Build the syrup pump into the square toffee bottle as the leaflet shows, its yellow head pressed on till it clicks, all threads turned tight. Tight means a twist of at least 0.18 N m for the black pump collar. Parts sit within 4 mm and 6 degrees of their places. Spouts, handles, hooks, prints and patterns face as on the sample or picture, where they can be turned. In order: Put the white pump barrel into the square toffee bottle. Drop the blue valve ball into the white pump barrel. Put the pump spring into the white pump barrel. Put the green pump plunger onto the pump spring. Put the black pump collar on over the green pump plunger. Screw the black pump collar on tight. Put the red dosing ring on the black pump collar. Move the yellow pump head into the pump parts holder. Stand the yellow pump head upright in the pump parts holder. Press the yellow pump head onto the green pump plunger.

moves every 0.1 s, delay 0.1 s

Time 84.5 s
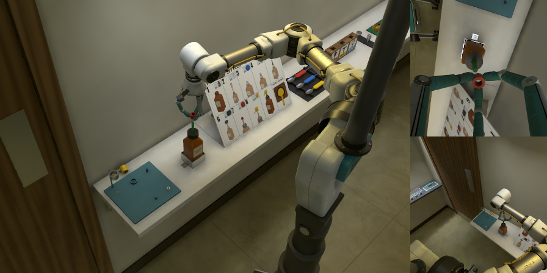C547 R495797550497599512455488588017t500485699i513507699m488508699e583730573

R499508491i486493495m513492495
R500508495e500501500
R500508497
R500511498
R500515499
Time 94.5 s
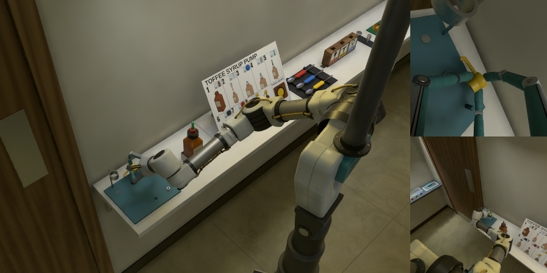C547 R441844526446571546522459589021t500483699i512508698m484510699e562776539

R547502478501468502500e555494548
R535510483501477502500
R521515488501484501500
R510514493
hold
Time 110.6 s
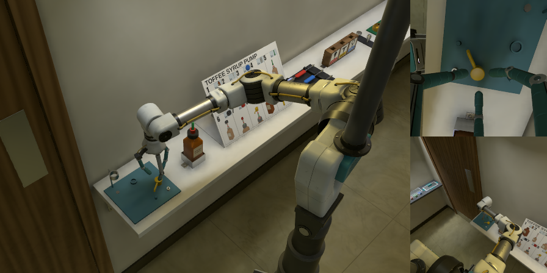C547 R461841518500600500458500591041t500473700i524513700m477514699e549756542

R502520499501490500500
R501516499
R501513499
R501508498
hold
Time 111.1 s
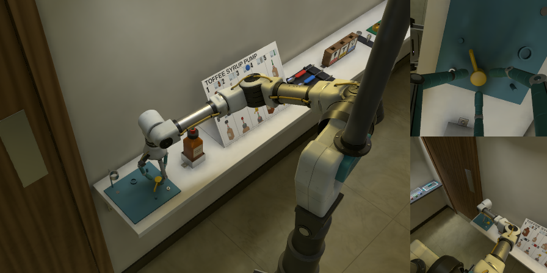C547 R462848517500600501449500586041t500473700i524513700m477514699e549758541

hold
hold
R500499499
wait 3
Rt500505500i496498500m504497500
hold
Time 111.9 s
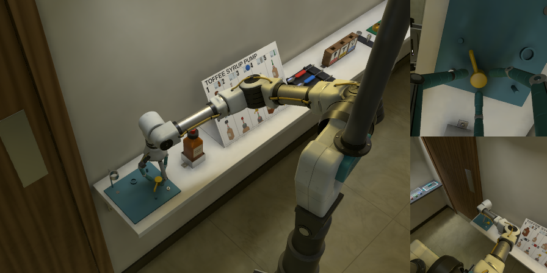C547 R462849517500600501449499586039t500475700i523513699m477513699e549759541

Rt500505500i496498500m504497500
Rt500505500i496498500m504498500
Rt500505500i496498500m504498500
Rt500505500i496498500m504498500
Rt500501500i499499500m501499500
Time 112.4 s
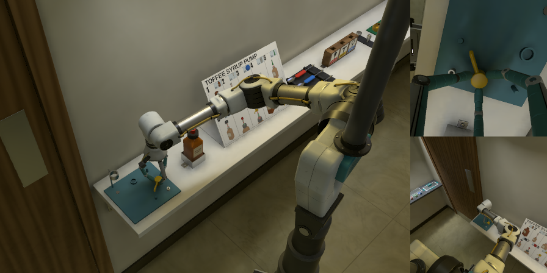C547 R462849517500600501449499586026t500482700i518511700m483510700e549759541

Rt500509497i489493496m511493496
Rt500517493i478487491m521487491
Rt500522491i472483487m528484487
Rm527484488
Rt500519493i472483487
hold
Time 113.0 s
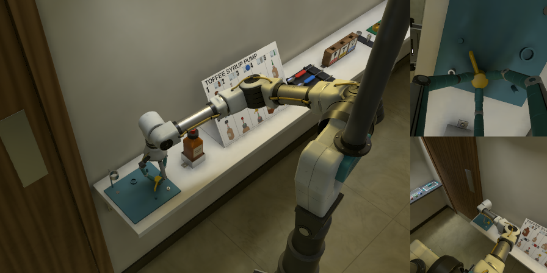C547 R462849517500600501449499586022t500485698i516510699m485510699e549759541

hold
R500486499500499500500
R501471499500496500500
R501451500500491500500e501475515
R504437502500485500500e502467520
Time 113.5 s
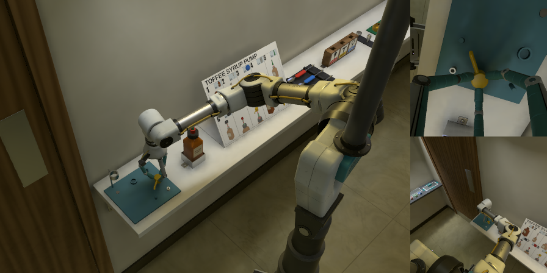C547 R462842518500600501446499584022t500485698i516510699m485509699e550756543

R507429506499479500500e505462524
R511427511499474500500e509461526
R517428518500471500500
R522431524500469500500
R528437531500468499500
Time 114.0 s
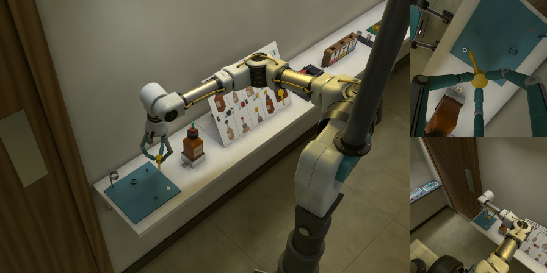C547 R466815523499600500421499562022t500485698i516510699m485509699e554741553

R533443536500468499500
R537450542500469499500m527485488
R540456545500470499500
R542462548500473499500e546479530
R541469547500476499500e546480527
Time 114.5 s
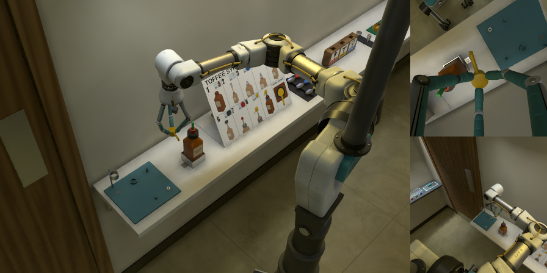C547 R480796539499600500403499525022t500485698i516510699m485510699e569731566

R535482539500481500500e539487521
R526495528500487500500
R515502516500492499500
R507502507
hold
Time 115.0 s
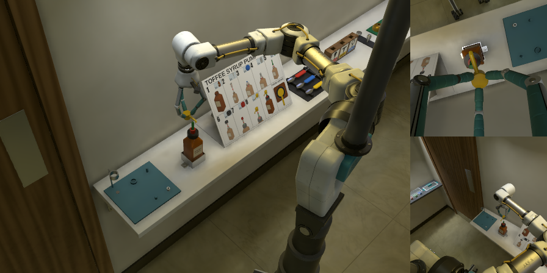C547 R490793551499600499400499506022t500485698i516510699m485510699e580728572

hold
hold
R507499496500502501500
R512500493500504502500
R516502492500504503500
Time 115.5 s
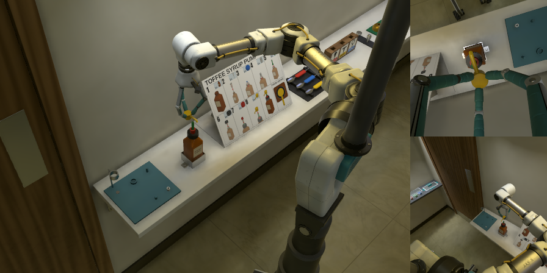C547 R492793550499600499400499507022t500485698i516510699m485510699e581729572

R515505493500504503500
R510507495
R505508497
R502507497
R500506498t500518494i471483487m527485488
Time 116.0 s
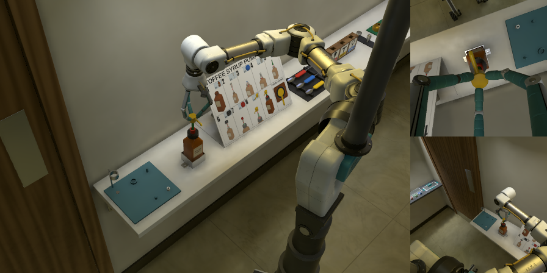C547 R495796549497600499401497511022t500485698i516510699m485510699e586731574

R500506498
R500506498
R500507499
R501509499
R501511499
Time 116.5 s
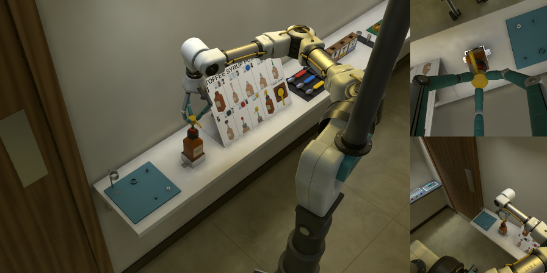C547 R495798549496600500401496511022t500485698i516510699m485510699e586732573

R501513499
R500513499
R501515499
R500514499
Rt500520493i473484488m526484489
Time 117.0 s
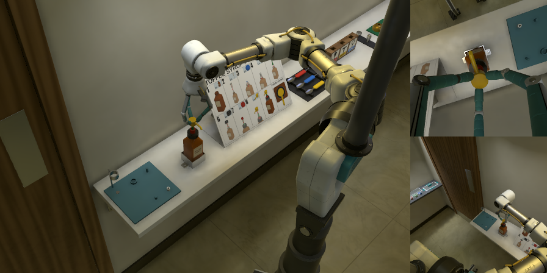C547 R495800549496600500401496511022t500484698i516510699m485509698e586733573

R501508499
R501506499
R501503499
R501501498
R501501498
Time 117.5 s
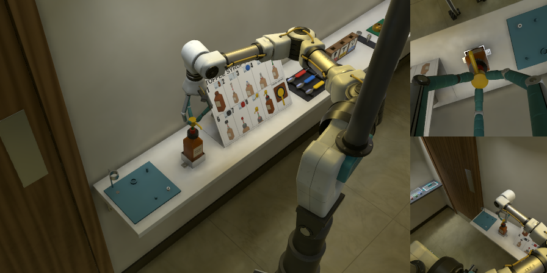C547 R495800549496600500401496511022t500484698i517510699m485509698e586733573

hold
hold
Rt500510497i486492495m513492495
Rt500501500i500500501m500500501
Rt500499500i501500500m499500500
Rt500498500i501500500m499500500
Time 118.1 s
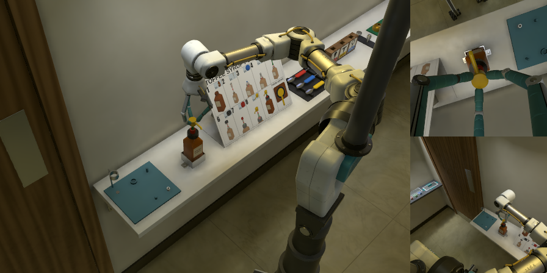C547 R495800549496600499401496511026t500483698i518511700m483510699e586733573

Rt500498500i501500500m499500500
Rt500498500i502501500m498501500
Rt500497500m498502500
Rt500498500
Rt500497500m498501500
Rt500497501
Rt500497501i501500500m498500500
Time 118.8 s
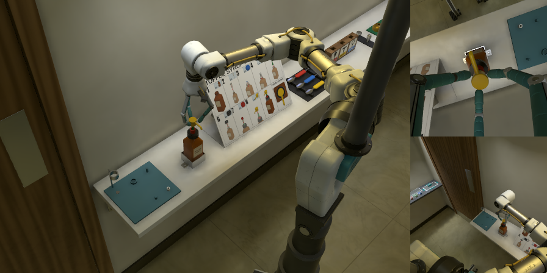C547 R495801549497600499401497511036t500476699i521512699m479512699e586733573

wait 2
R500488498501500501500
R501475498502500503500
R505459496505500507500
R511449493507500511500
R519445488509500514500e531479510
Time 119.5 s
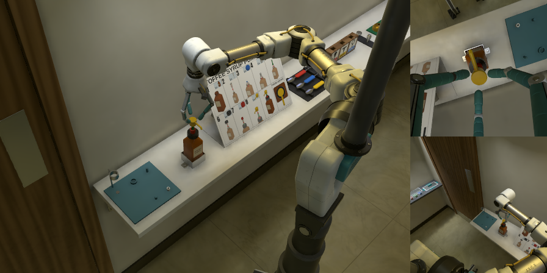C547 R496793549493600502401492511036t500476699i522512699m479512699e589730575

R525447485510500515500e536481510
R526457484508500513500e533484508
R522468486506500509500
R514481490503500505500
R507490494
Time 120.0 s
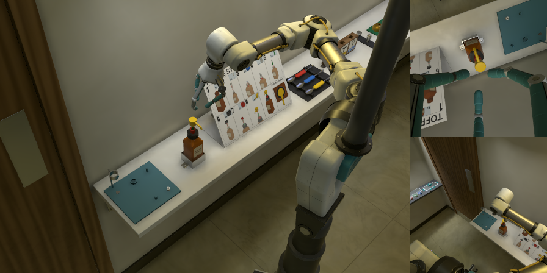C547 R503776545475596513404474509036t500476699i522512699m479512699e600724578

hold
hold
hold
hold
hold
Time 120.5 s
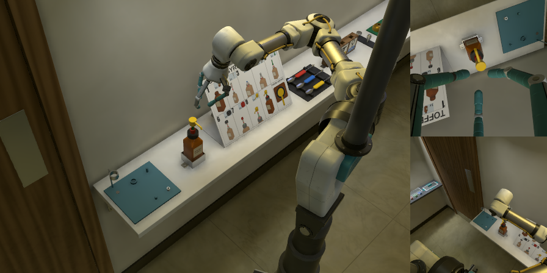C547 R504774544475596514404473509036t500476699i522512699m479512699e600723578

hold
hold
hold
hold
hold
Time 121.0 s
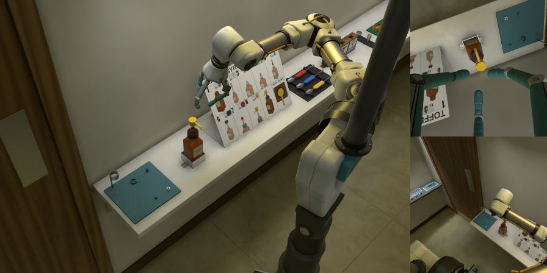C547 R504774544475596514404473509036t500476699i522512699m479512699e600723578

done
